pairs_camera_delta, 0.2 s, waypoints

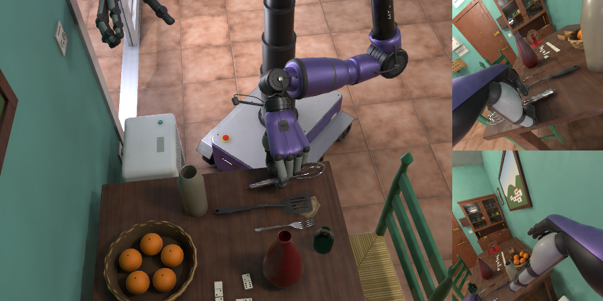R -258 -390 1567, 52 85 -6, -70 39 -60, 168, tips 26 -19 216, 37 182 218, 7 183 219, -22 184 213, -49 181 180. L 171 101 1731, 0 82 58, -25 -56 79, 20, tips 29 -49 195, 29 -115 198, 11 -76 130, -17 -71 116, -37 -68 104. Camera 1460, -7 -61 -79

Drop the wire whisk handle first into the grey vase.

R: position x=+0 y=+0 z=+0 rotation rx=-0.1 ry=+0.0 rz=+0.0 thumb thumb_x=+0 thumb_y=+0 thumb_z=+0 | L: position x=+0 y=+3 z=+5 rotation rx=+0.0 ry=+0.0 rz=+0.0 grip=+1 thumb thumb_x=+0 thumb_y=+0 thumb_z=+0 index index_x=+0 index_y=+1 index_z=+0 middle middle_x=+0 middle_y=+0 middle_z=+0 ring ring_x=-1 ring_y=+0 ring_z=+0 little little_x=+0 little_y=+0 little_z=+1
